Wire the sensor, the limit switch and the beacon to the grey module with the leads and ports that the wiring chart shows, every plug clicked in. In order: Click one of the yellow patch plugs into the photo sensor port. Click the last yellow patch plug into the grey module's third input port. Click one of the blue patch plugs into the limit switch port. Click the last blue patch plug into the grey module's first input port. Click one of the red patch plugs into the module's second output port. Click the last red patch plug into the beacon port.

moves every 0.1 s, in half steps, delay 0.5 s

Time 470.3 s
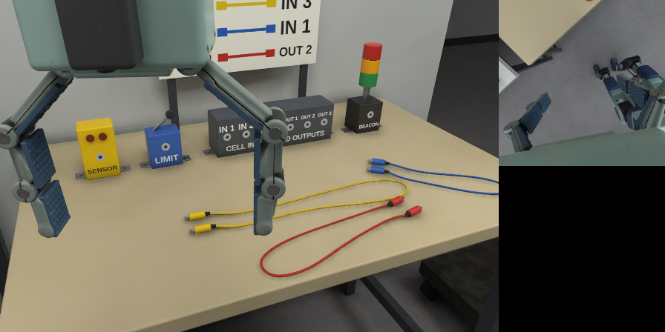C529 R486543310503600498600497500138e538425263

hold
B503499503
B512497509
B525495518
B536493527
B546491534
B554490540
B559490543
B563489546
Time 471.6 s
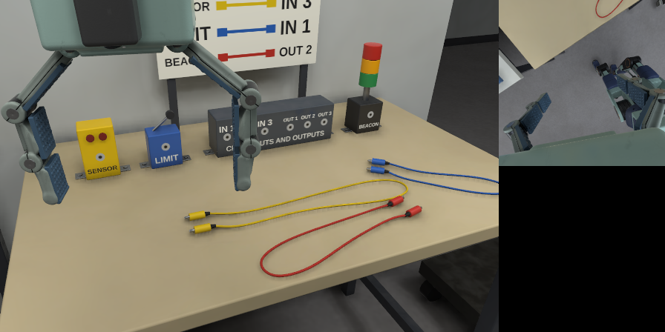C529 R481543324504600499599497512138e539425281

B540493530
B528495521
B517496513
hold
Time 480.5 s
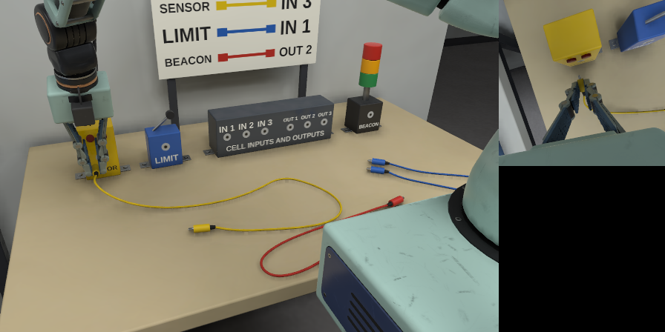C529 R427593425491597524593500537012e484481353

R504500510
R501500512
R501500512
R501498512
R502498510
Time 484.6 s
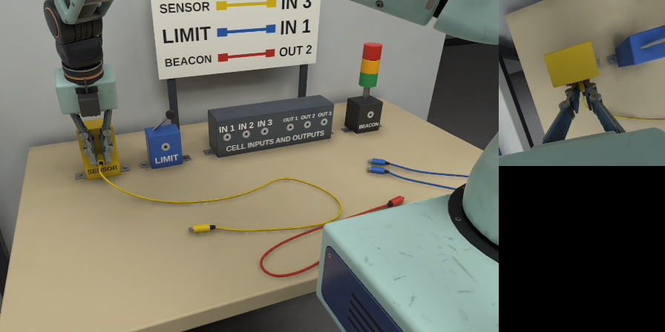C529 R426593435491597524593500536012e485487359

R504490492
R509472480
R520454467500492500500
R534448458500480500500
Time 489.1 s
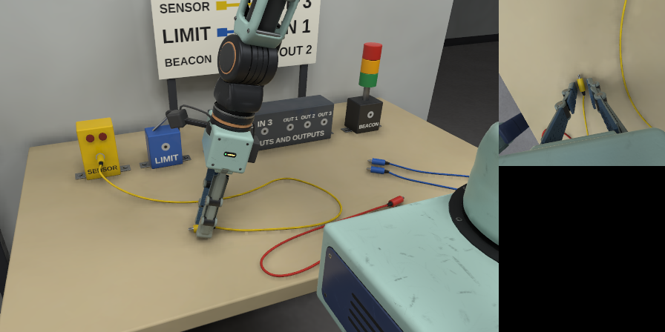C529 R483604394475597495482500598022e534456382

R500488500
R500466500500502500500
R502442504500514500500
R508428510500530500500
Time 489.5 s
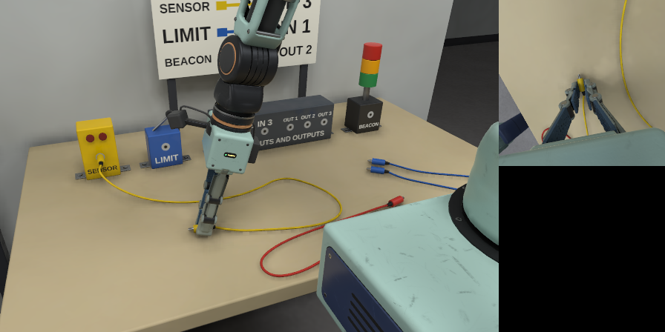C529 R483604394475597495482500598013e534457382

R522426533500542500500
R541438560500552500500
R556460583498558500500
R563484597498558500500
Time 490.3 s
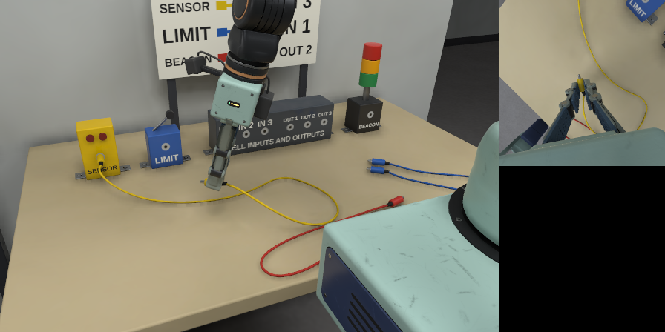C529 R490585404475597505519500598012e539442370

R557508601502558498500e473528523
R537520600502556500500e459542530
R518530591502546500500
R500534576502532498500
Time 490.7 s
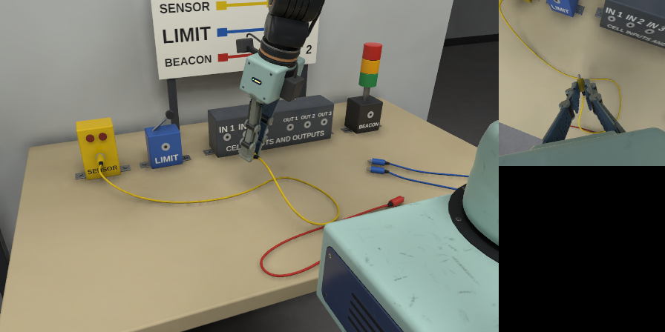C529 R504584426479597515560501580012e542443372

R491534558502520498500
R486528541
R489518525
R494508510
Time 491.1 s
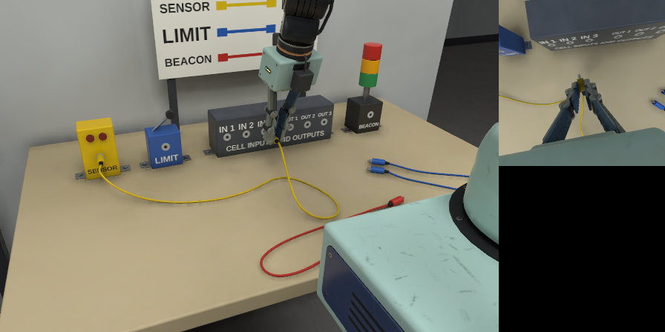C529 R515587448487597522588501548012e536449377

hold
hold
hold
R500500502
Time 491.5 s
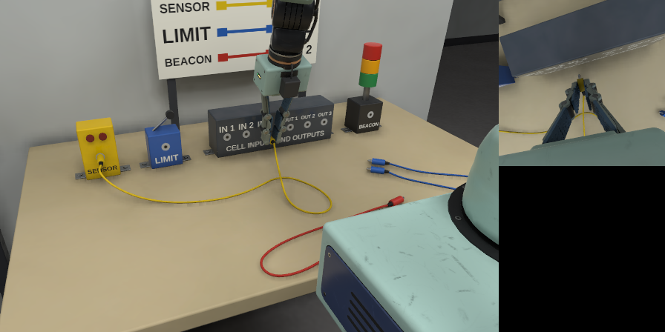C529 R513593460491597524593499537012e529461383

R502498506
R506496508
R504496510
R501498512
R499500512
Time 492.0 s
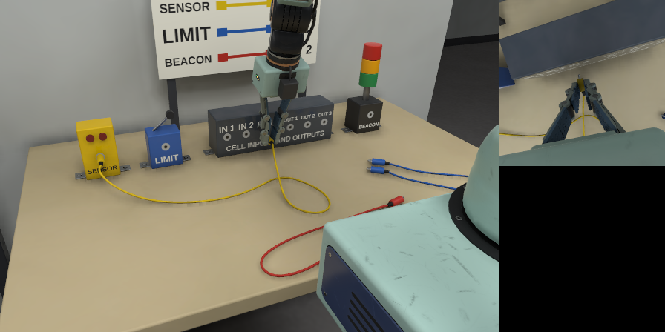C529 R513594460491596525593499537012e528462384

R498500510
R498500510
R496500510
R496500510
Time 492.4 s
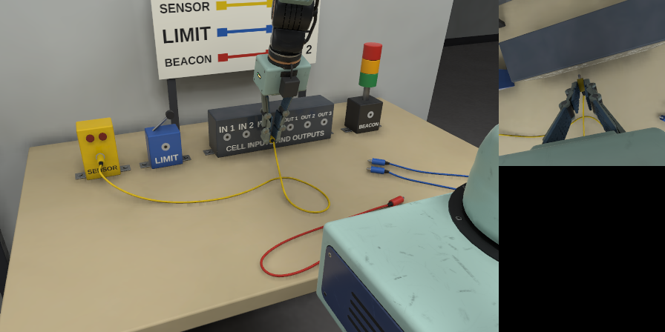C529 R513593462491597525593499537012e529462385

R495500512
R495500512
R491500516502500502500
R491498516
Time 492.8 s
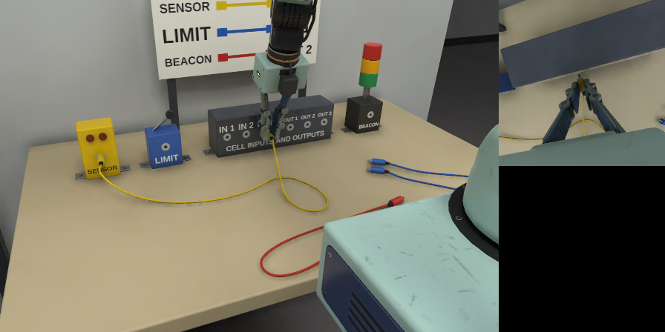C529 R513593464491597525593499537012e529464385

R491500518
R489500521
R489500521
R489500521
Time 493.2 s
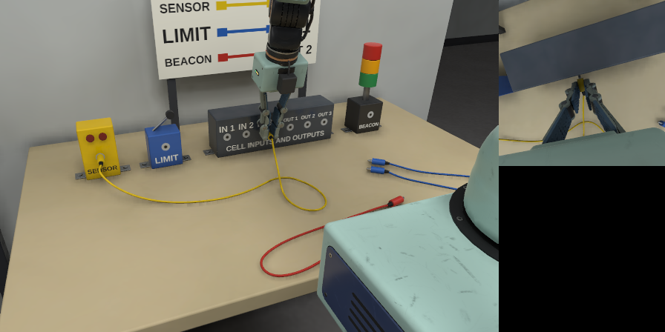C529 R513593466491597524593499537012e528466386

R498502502500500500500
R498500502504500500500
hold
hold
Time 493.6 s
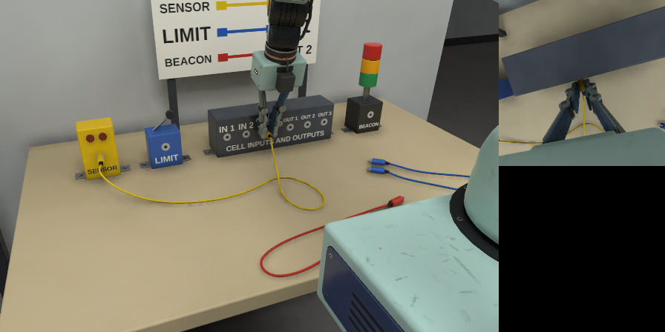C529 R512593467491597523593500537012e528467387

hold
hold
R498498500502500502500
R498498498
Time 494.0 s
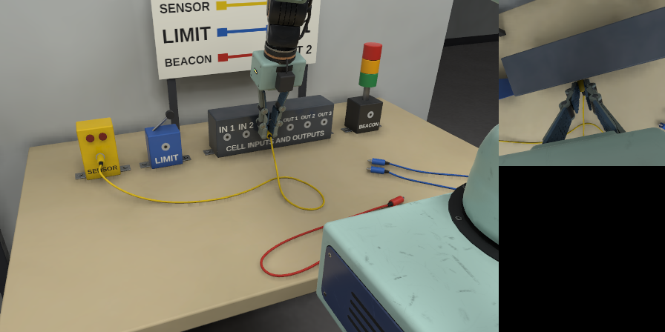C529 R512593467491597523593499537012e528467387

hold
hold
R498498498500500500519
hold
hold
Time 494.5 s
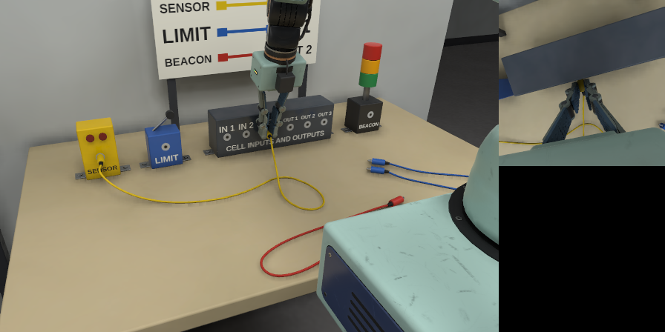C529 R512593467491597524593499537012e528466387

hold
hold
hold
R504490494
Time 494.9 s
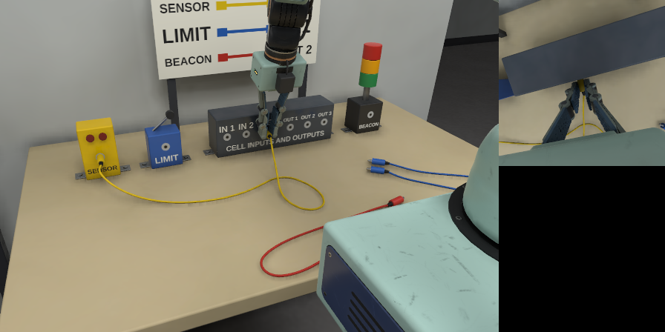C529 R512593467491597524593500536016e528466387

R511474483
R521456473500496500500
R536448468500488500500
R560454469500476500500
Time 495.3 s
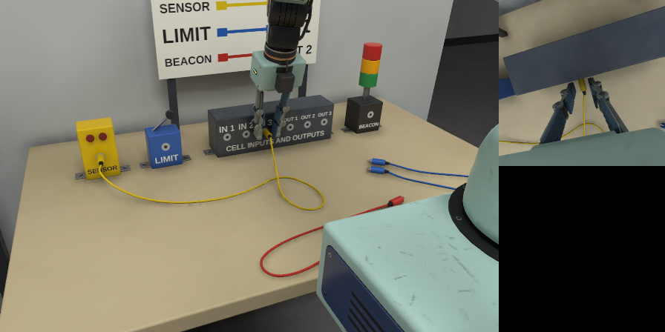C529 R512593467491597524593500537032e528466386

R585470474500464500500
R607486481498456500500
R615500489498454500500
R616506494498454500500
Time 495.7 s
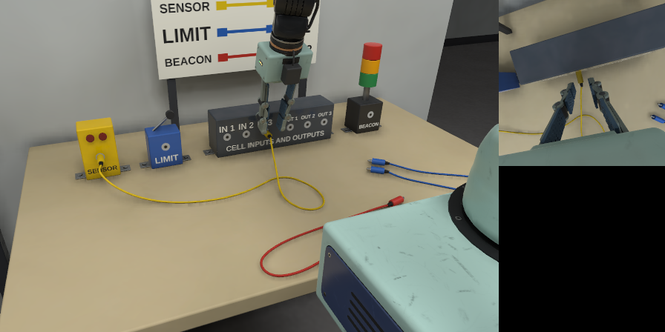C529 R515586463490596525592499539032e530460383

R615508491498454500500
R611514491500454500500
R602524493500456500500e582530512
R586534494500462500500e565536515
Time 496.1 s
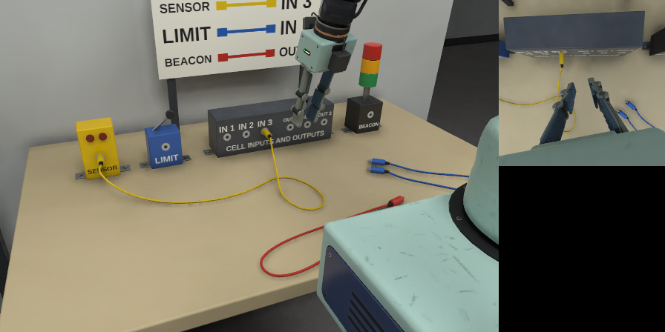C529 R535581457484597521578499563032e549451381

R568540495500468500500
R550540496500476500500
R536536498500486500500
R520524499500494500500
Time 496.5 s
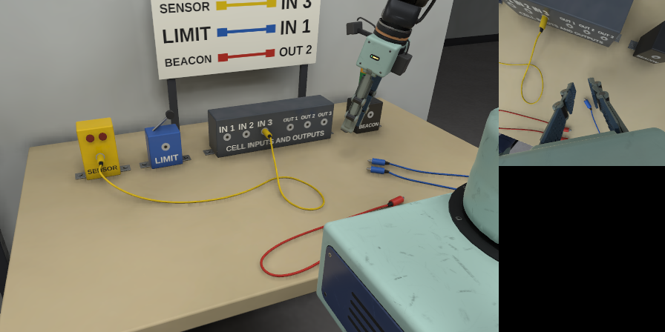C529 R560583455478597514551500586032e572453384

R508510500
hold
hold
hold
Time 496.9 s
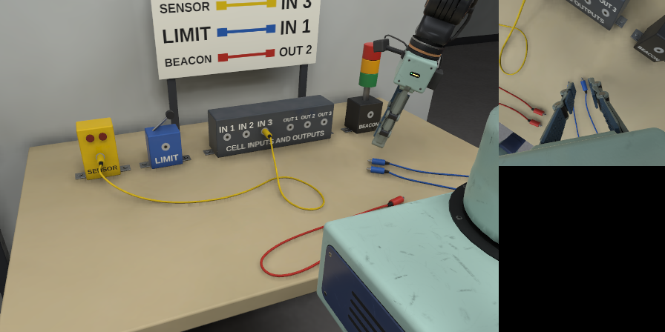C529 R573592455475596508531500595032e585461387

R498516498500500498500
R498534498
R498540498
R498536500
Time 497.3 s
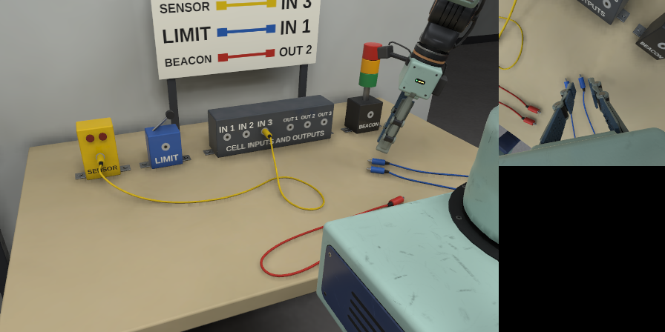C529 R575594455475596507529500596032e587464388

R498528500
R500520500
R500510500
hold
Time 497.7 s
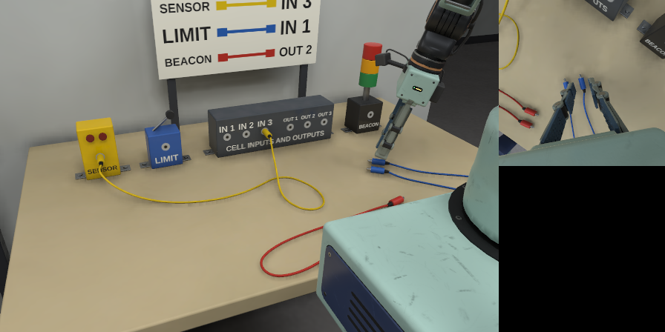C529 R575599454476597507529500596032e587466389

hold
R500504500500498500468
hold
hold
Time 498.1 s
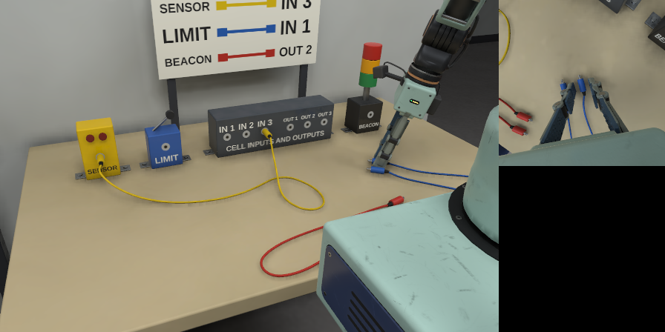C529 R575604454475597507529500596032e588470391

hold
hold
hold
R500488500
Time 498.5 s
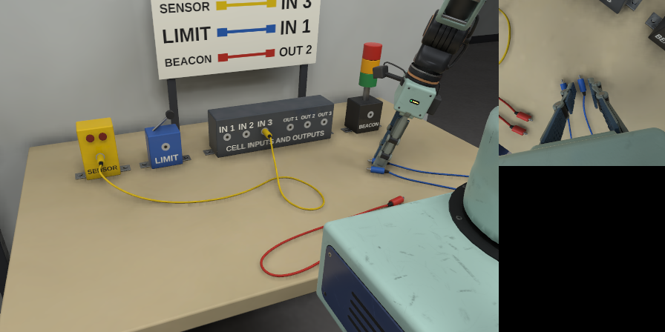C529 R575604454475597507529500596027e588470391

R500464500
R496436500
R490418500
R476406497
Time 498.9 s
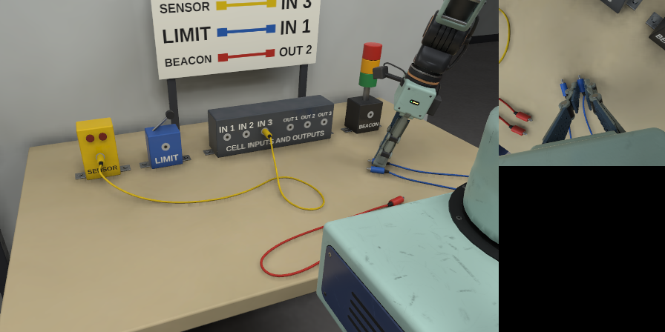C529 R575604454475597507529500596013e588470391

R458398494
R438396491
R422404488
R407416485
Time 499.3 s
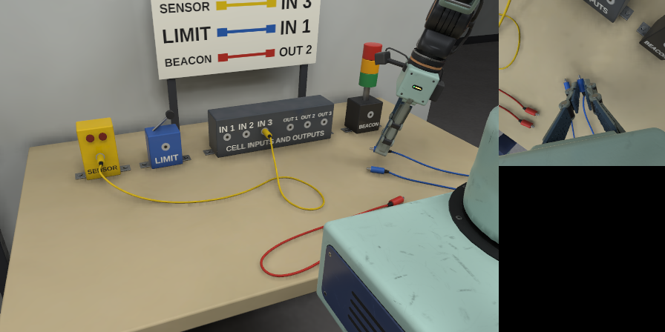C529 R574594454476597508529499596012e587465389

R397432481
R387448479498506500500
R383468474498514500500
R379486472500522502500
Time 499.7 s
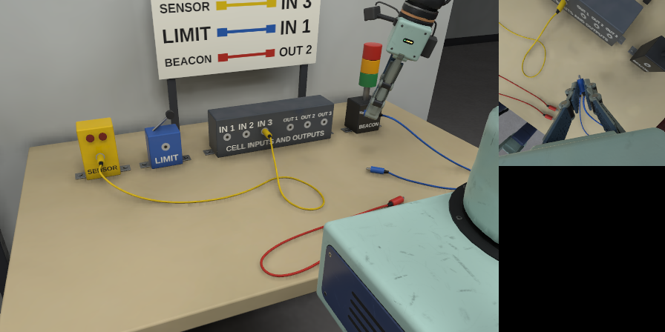C529 R564572453476597508529499596012e580451380

R379500468500528502500
R379508466500532502500
R381514466500534500500
R381518466500534500500e415502480
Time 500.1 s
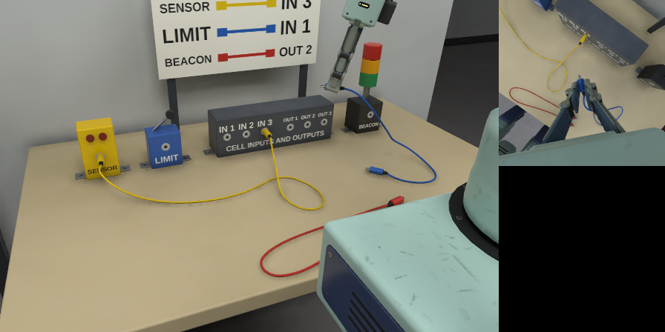C529 R540558448477597508532500595012e568441372

R377520466500532500500
R377520466500532500500
R379520466500534502500
R383526470500534502500
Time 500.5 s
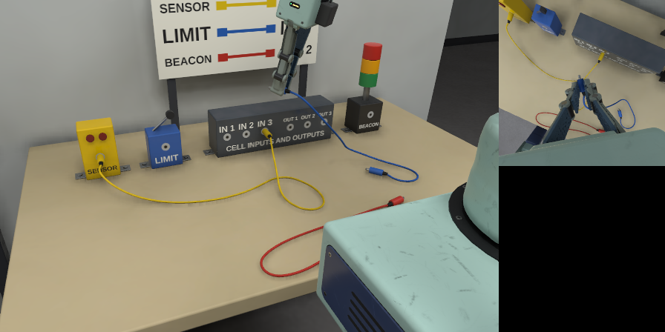C529 R514559441478597513552500585012e553437367

R385540474500534500500
R400560489500532500500
R429582511502532502500
R461590526502526502500
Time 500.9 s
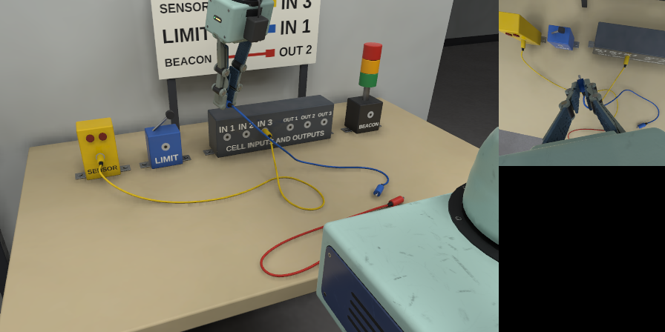C529 R487563434483597518572500570012e534439363

R481584529502520502500
R491568528502512502500
R495552522500506502500
R497532514
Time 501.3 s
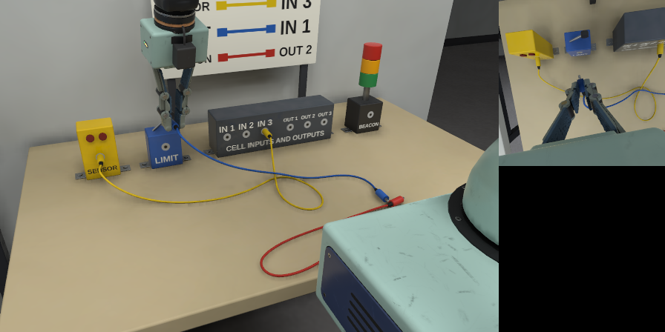C529 R464574431488597522587499550012e513448360

hold
R502502502
hold
hold
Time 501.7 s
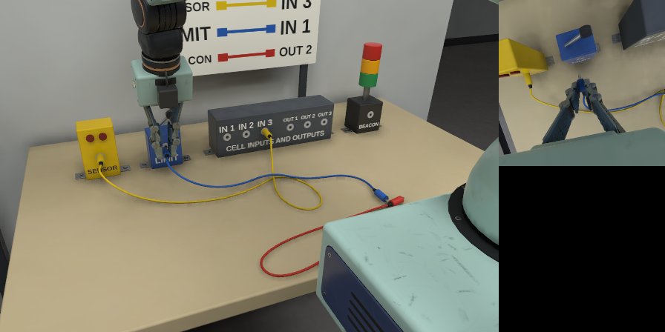C529 R460591436491597524593499538012e502463365

R502500502
R502498506
R502498510
R502498510
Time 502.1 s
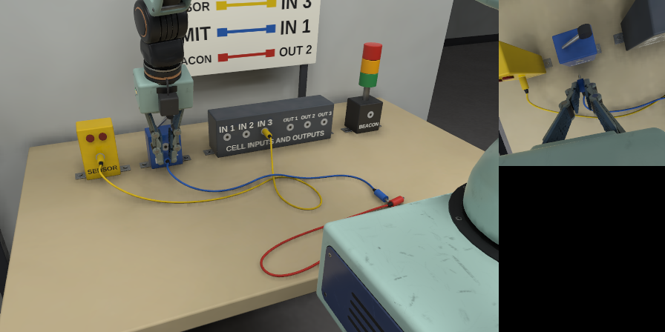C529 R459594438490597524593500537012e501466367

R502498510
R501498512
R501498512
R499498512
R498500510
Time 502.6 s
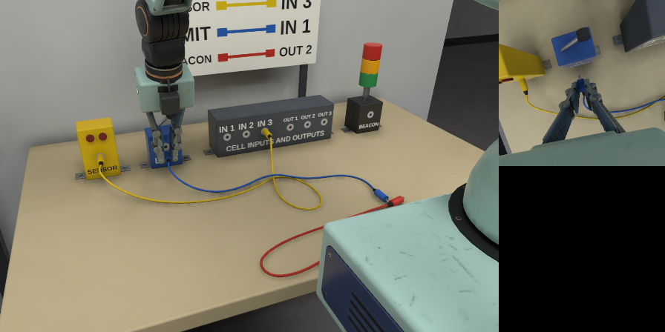C529 R460593439490597524593500537012e502467368

R498500510
R496500510
R495500512
R496500510
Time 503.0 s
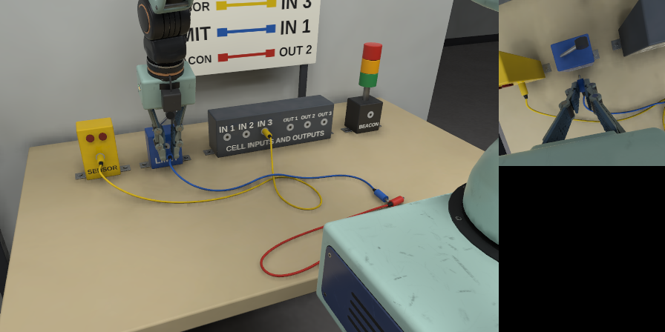C529 R460593441490597524593500537012e502468369

R496498510
R495498512502500500500
R493498514
R493498516
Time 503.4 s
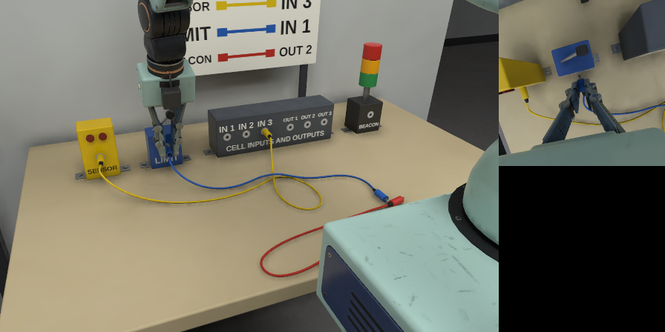C529 R459593444490597524593500537012e502469370

R493498518
R491498522
R491498524
R491498522
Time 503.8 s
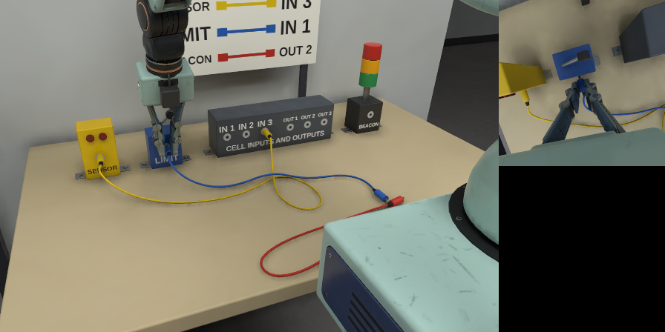C529 R459593445491597523593500537012e502471371

R500500502502500502500
hold
hold
hold
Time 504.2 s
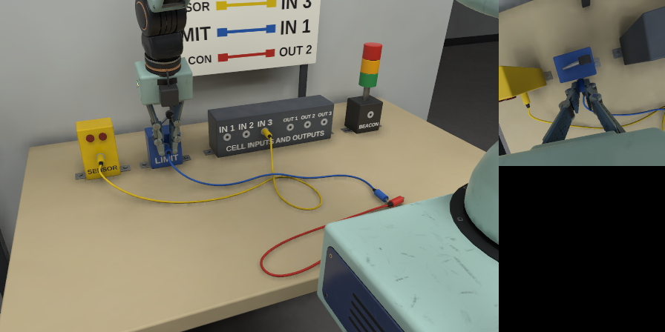C529 R458593447491597523593500537012e502473372

hold
hold
R500498500502500500500
R500498498
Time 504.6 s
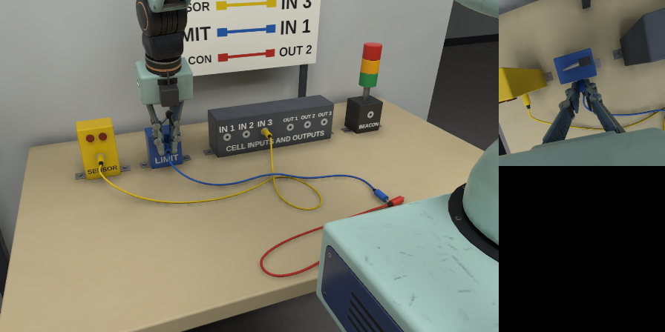C529 R458593447491597523593500537012e502472372

hold
hold
R502498498500500500519
hold
hold
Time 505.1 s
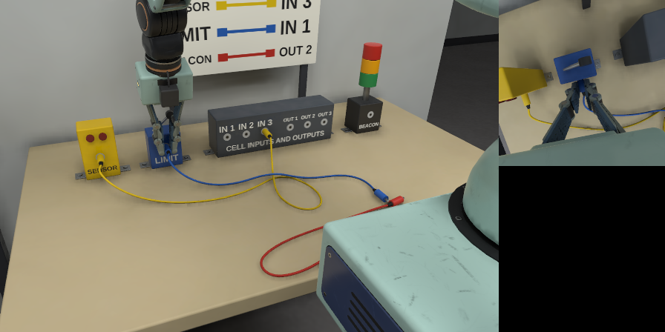C529 R458593447491597524593500537012e502472372

hold
hold
hold
R502490492
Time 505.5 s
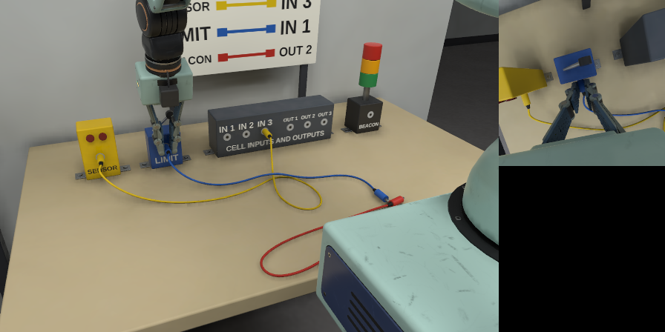C529 R458593447491597524593500537016e502472372

R509472482
R521454473500508500500
R538448466500524500500
R552456466500544500500
R567468471500560500500
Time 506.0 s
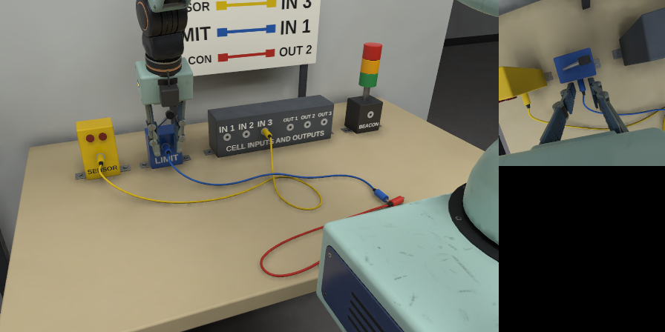C529 R458593447491597524593500537032e502471372

R579482478498568498500
R583496482498570498500
R585504486498572498500
R585504488498572498500
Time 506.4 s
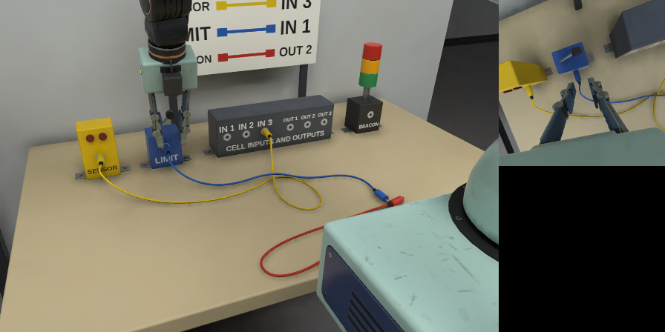C529 R463584441492597525596500530032e504462365

R585504488500570498500
R583504486500570498500
R585504486500570498500
R585504488500570500500
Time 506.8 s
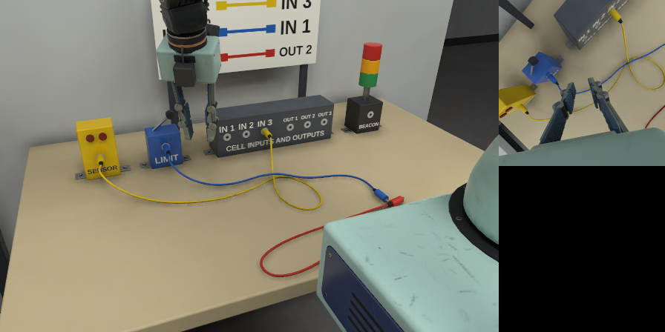C529 R479580436504597526598501481032e502456356

R585504488498570500500
R587504488498572498500
R583504486500570498500
R585504484500570498500
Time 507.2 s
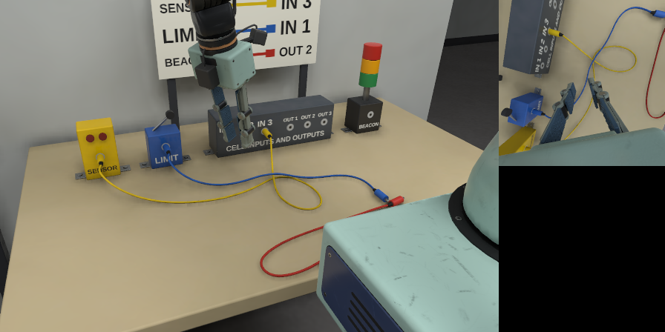C529 R498580433517597519574500433032e499457353

R583502486500568500500
R585504488500570500500
R583504488498570500500e514522539
R581504486498570500500
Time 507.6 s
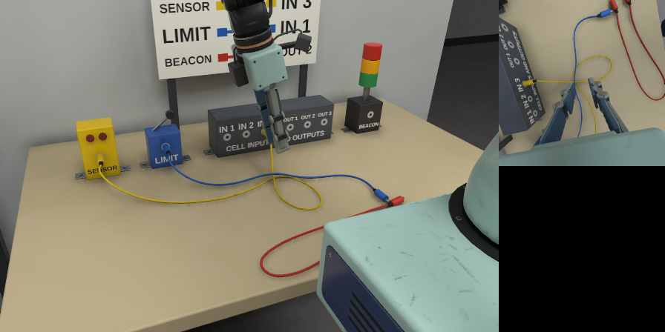C529 R516581430524597508529500404032e498459356

R581510486500570500500
R581518488500570500500
R577528488498568500500
R567536489500564500500
